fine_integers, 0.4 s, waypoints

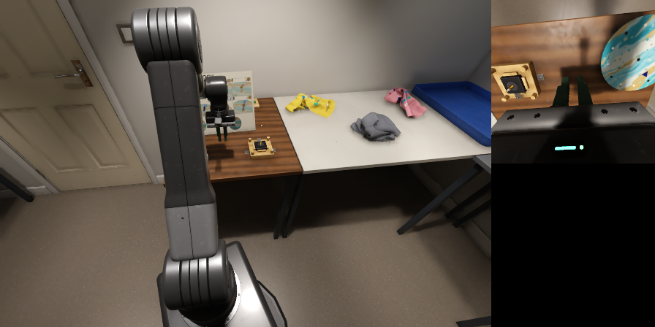R 568 -226 143, 0 0 -100, 30 96 0, 13. Base. Camera -95 -34 714, 62 -28 -73, -41 -91 0
56836,-22647,14283,4694,31041,0,1313,0,0,0

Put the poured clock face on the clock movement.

55085,-20631,13282,6366,28840,1435,1313,1,0,0
